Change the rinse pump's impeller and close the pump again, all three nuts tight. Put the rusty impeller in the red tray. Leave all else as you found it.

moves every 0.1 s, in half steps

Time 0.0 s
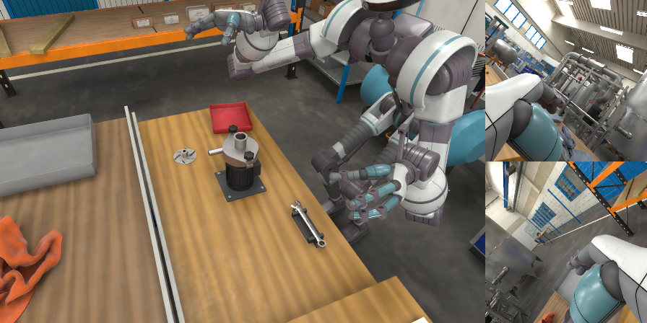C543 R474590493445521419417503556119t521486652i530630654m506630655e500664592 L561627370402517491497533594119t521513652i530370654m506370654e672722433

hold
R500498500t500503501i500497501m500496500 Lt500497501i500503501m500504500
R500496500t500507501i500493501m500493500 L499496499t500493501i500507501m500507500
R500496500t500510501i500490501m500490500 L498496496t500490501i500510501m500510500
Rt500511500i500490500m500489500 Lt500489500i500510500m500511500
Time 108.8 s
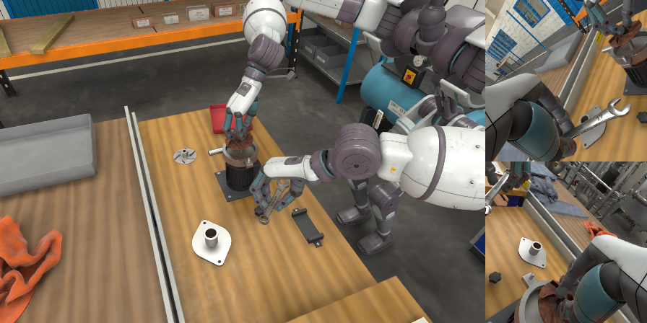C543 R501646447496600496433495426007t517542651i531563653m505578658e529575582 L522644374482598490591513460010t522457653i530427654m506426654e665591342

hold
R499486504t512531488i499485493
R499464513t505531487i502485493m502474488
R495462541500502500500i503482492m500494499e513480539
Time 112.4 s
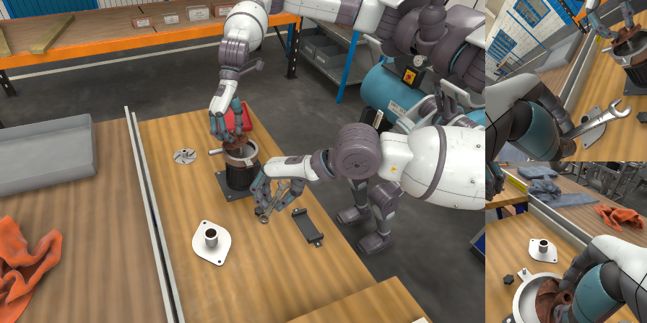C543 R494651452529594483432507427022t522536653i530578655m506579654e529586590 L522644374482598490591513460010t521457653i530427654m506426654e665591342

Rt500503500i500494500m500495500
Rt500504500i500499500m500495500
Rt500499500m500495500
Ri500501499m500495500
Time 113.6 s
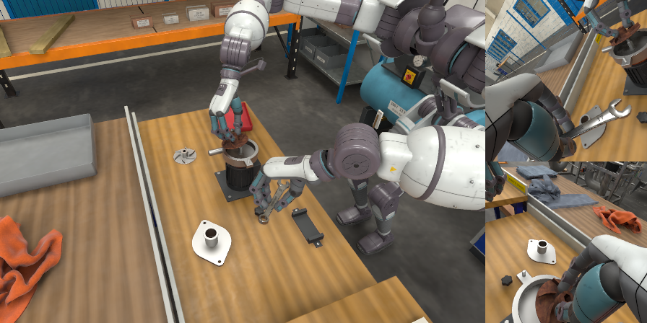C543 R494650451526595484432507427015t521539653i531574655m506574655e529584589 L522644374482598490591513460010t521457653i530427654m506426654e665591342

R508458494513500525500t503523492i498484494m500492496
R507452504514500526500t503525491i498483493m501491496
R502468534511502518500
R495486563505504510500e517484550
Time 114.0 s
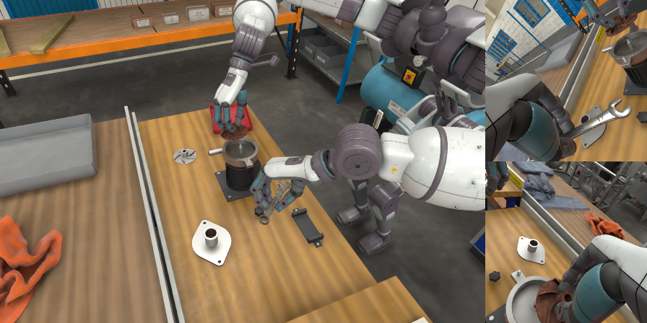C543 R495642455510599494430502428014t521539653i530574654m506573654e530575588 L522644374482598490591513460010t521457653i530427654m506426654e665592342

R488502597502506504500e526496582 Lt503482494
R486504617501508501500e532506596
R488516624501510501500e538516604
R491528618503510503500e539524597
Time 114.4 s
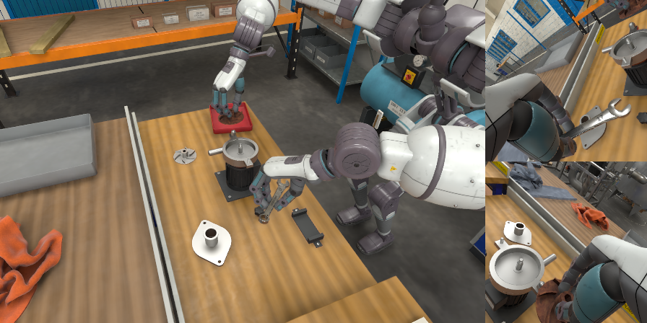C543 R492645479507600494426501433014t521539653i530574654m506573654e537576607 L522644374482598490591513460010t522457653i530427654m506426654e665591342

R493546615506508503500e540528590
R495556611503508503500e543530584
R493560609503510503500e545530581
R496562609503510503500e548534578
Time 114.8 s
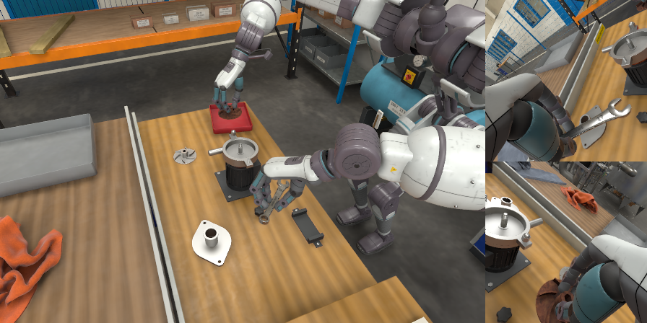C543 R490657502504600496421500438014t521539653i530574654m506573654e546582626 L522644374482598490591513460010t522457653i530427654m506426654e665591342

R496560609504508504500e551536575
R496560609504508504500e552532568
R496560606503510503500
R496562606504510501500
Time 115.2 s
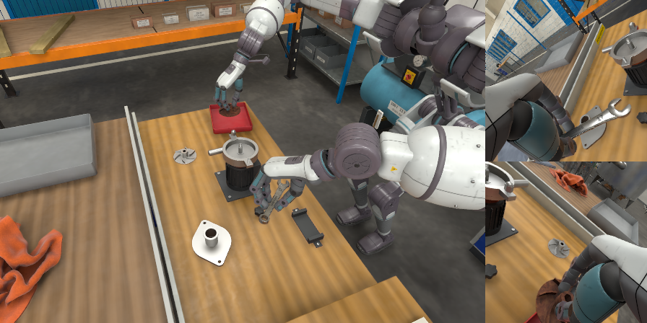C543 R489671525502600498417500444014t521539653i530574654m506573654e557590641 L522644374482598490591513460010t522457653i530427654m506426654e665591342

R495560601504508501500
R496554588503508503500
R497544560
R500536533501502501500e513506512
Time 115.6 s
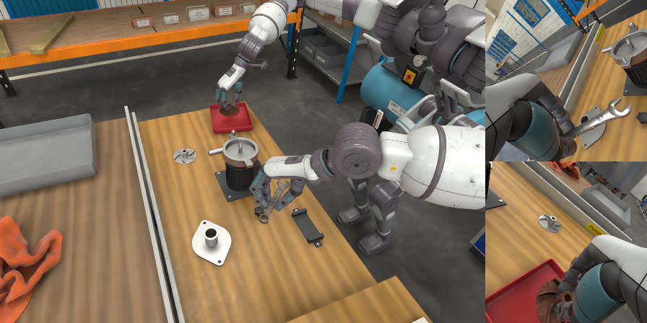C543 R488681541500600499415500447014t521539653i530574654m506573654e567596650 L522644374482598490591513460010t522457653i530427654m506426654e665591342

R499532513e500500500
R499530504
R499530501
R501530501
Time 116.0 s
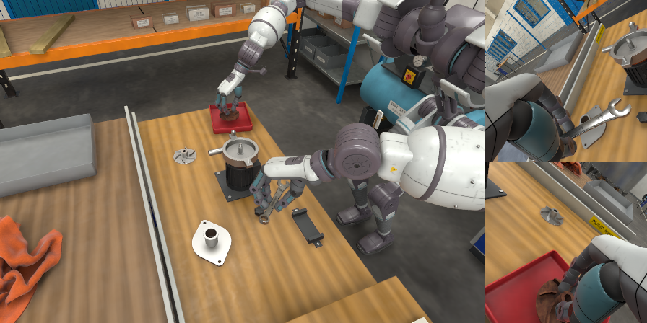C543 R488689543500600500415500448014t521539653i530574654m506573654e566597650 L522644374482598490591513460010t522457653i530427654m506426654e665591342

R503530500
R501528499t503519494i500487495m501493497
R500520500t501506499i500495499m500498499
Rt500499500i499500500m500501500
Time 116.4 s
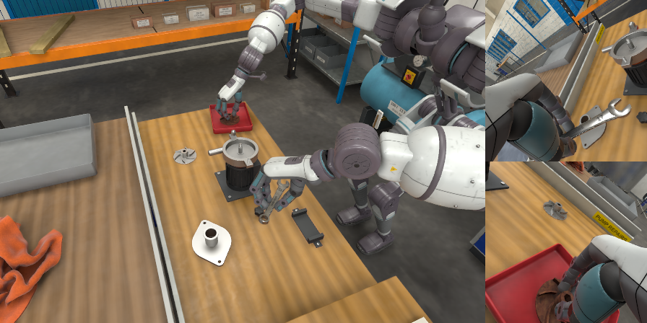C543 R488694543500600500415500448015t522538653i530575655m506574654e565599649 L522644374482598490591513460010t522457653i530427654m506426654e665591342

R500498500i499501500
Rm500501500
Rt500500499i500501500m500501500
Rt500498500i500503500m500503500
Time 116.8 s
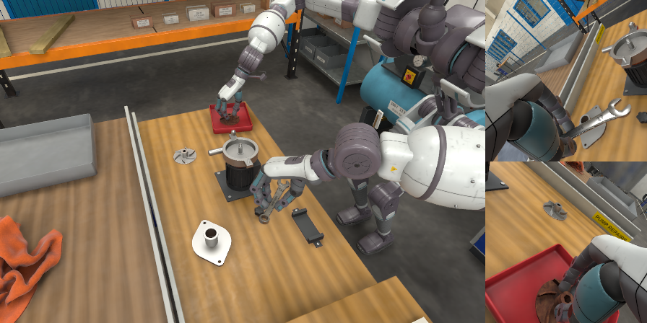C543 R488694543500600500415500448019t522536653i529577655m505576655e565599649 L522644374482598490591513460010t522457653i530427654m506426654e665591342

Rt500494499i500508499m500509499
Rt500490500i500511499m500512499
Rt500493500m500509500
Rt500497501i500504501
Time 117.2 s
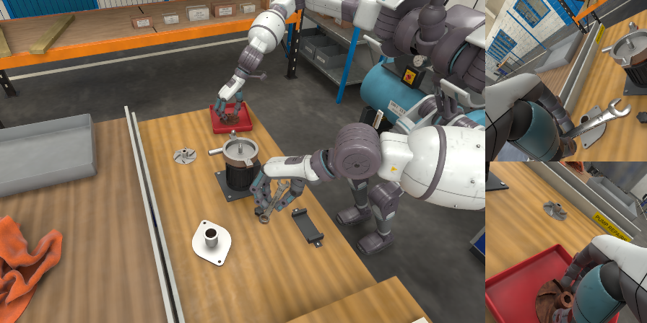C543 R488694543500600500415500448039t521528653i530587654m505587654e565599649 L522644374482598490591513460010t522457653i530427654m506426654e665591342

R500496500
R500474500
R497452497499500501500
R486446479497500506500e496482496
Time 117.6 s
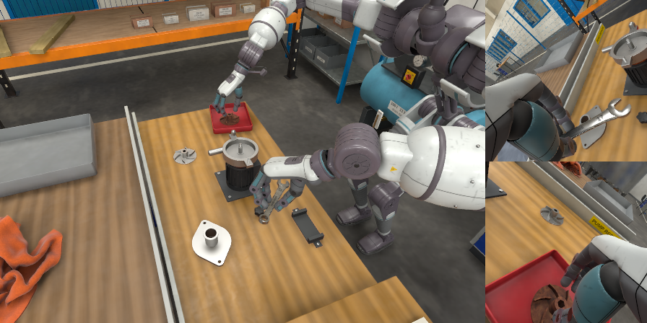C543 R487687542499600499415498448039t521528654i529587655m505588654e566598650 L522644374482598490591513460010t522457653i530427654m506426654e665591342

R474456457498500511500
R457472429497500519500
R443488411494500522500
R437492403493498526500e435510431
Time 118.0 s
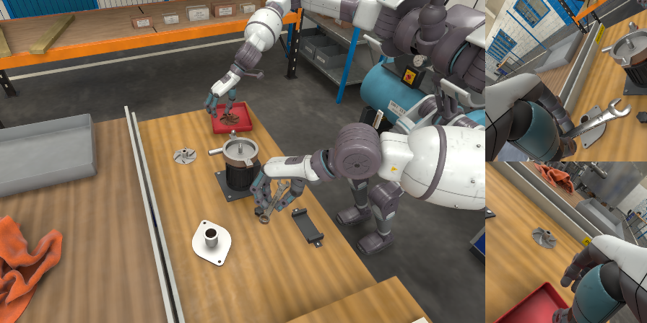C543 R477682527486599496416486448039t521528654i529587655m505588654e558596642 L522644374482598490591513460010t522457653i530427654m506426654e665591342

R438492401493498526500e437512427
R437490400
R434490400499500504500
R428490400504500490500e429476388
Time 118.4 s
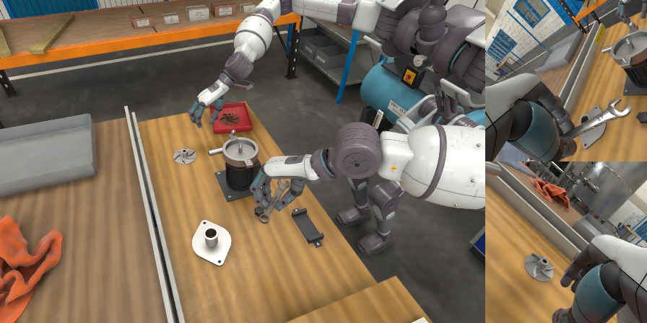C543 R463680506479598494418479447039t521528654i529587655m505588654e544597625 L522644374482598490591513460010t522457653i530427654m506426654e665591342

R428492400507498480500e430464372
R427488399507498477500e438462366
R433492404507500477500e449474368
R445500424505500483500
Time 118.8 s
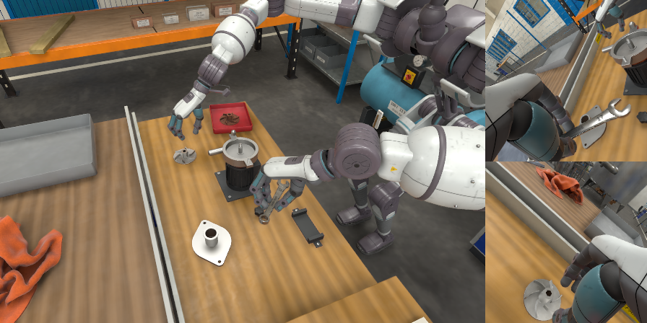C543 R449678486496600499416496446039t521528654i529587655m505588654e531590597 L522644374482598490591513460010t522457653i530427654m506426654e665591342

R463518448505500488500
R482534475503500494500
R495538493
R500528503
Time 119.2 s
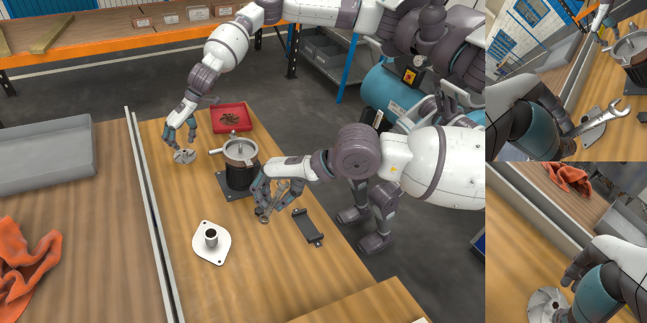C543 R446685481501600501416501446039t521528654i529587655m505588654e527594586 L522644374482598490591513460010t522457653i530427654m506426654e665591342

R500510503
hold
hold
R500520500t500502500i500499500m500498500e500504497
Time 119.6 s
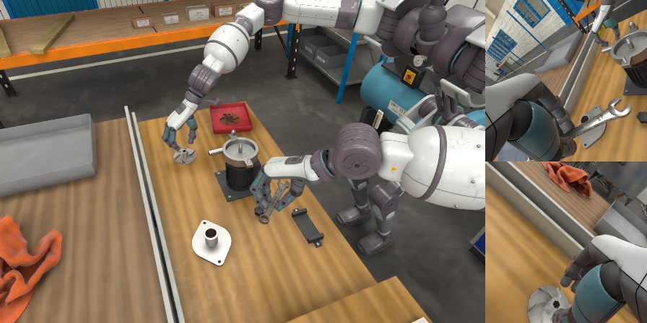C543 R446685481500600500416500446039t521528654i529587655m505588654e527595586 L522644374482598490591513460010t522457653i530427654m506426654e665591342

R501542501e498516493
R501550501e497520489
R500540500t500503500i500497500m500499500
R500524500t500506500i500494500m500495500
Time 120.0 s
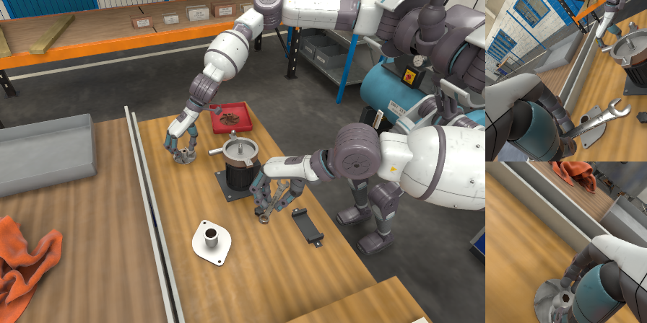C543 R446695481500600500416500446033t522531654i529585655m505585654e527598584 L522644374482598490591513460010t522457653i530427654m506426654e665591342

Ri500494500
Rt500506500i500493500m500495500
R500502500t500505500i500493500m500495500
Rt500505499i500498499m500495500
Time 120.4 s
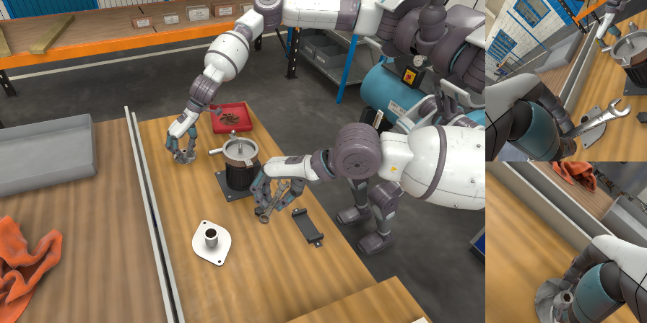C543 R446695481500600500416500446022t522537654i529579655m505580655e527599584 L522644374482598490591513460010t522457653i530427654m506426654e665591342

Rt500501499m500495500
Rm500495500
Rm500495500
Rm500499500
Rt501509498i500495499m500498499
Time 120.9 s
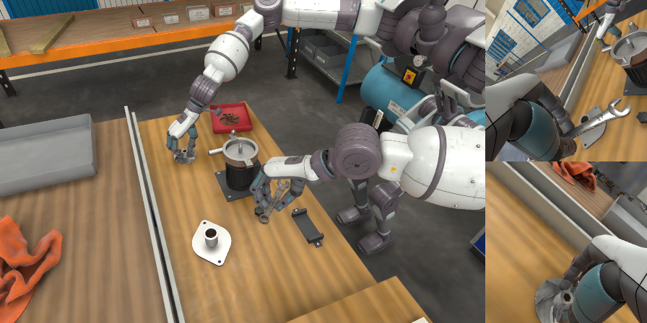C543 R446695481500600500416500446019t522537653i529579654m505574655e527599584 L522644374482598490591513460010t522457653i530427654m506426654e665591342

Rt501518495i500489497m501496497
Rt502524492i500485495m501493496
R500496500t502519494i500487496m501495497
R500474500t502517495m500495498
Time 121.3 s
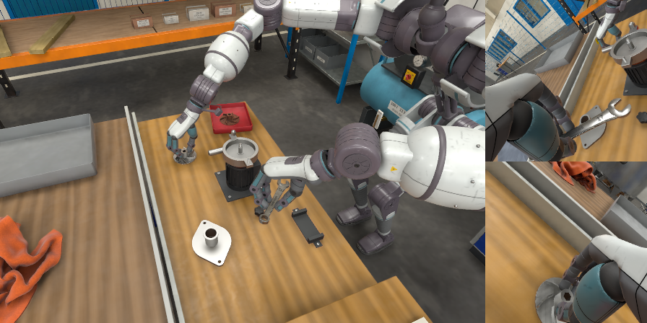C543 R446695481500600500416500446015t521540652i530578654m506574654e527599584 L522644374482598490591513460010t522457653i530427654m506426654e665591342

R504446498
R519422488t502517495i499487496m500494498e503456511
R537412477500502500500t503520494i499485495m501493497e505446510
R552406466t504522493i499483495m501492497e506444508
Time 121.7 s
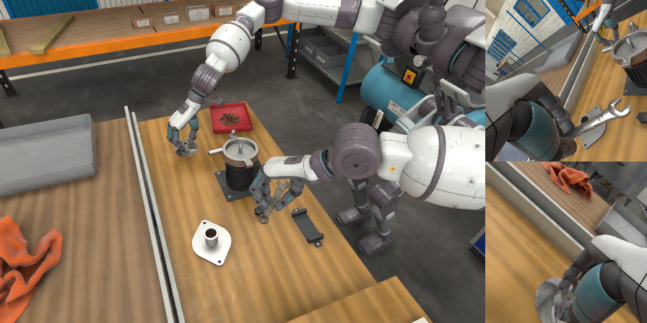C543 R450682479500600500416500446015t521540652i530578654m506574654e528591586 L522644374482598490591513460010t522457653i530427654m506426654e665591342

R560402460500502500500t504523492i499482494e506446505
R564400458500502500500e506444503
R566402460m500492496e507448498
R566400460501502499500e507448493
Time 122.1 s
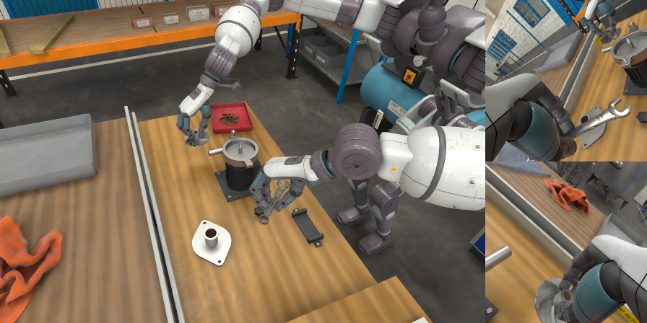C543 R463661470499600500415499447015t521541652i529578655m506573654e529580587 L522644374482598490591513460010t522457653i530427654m506426654e665592342

R569406457501502499500e506450487
R575416449e506448478
R588434444500502500500e504454471
R597458440e501464460
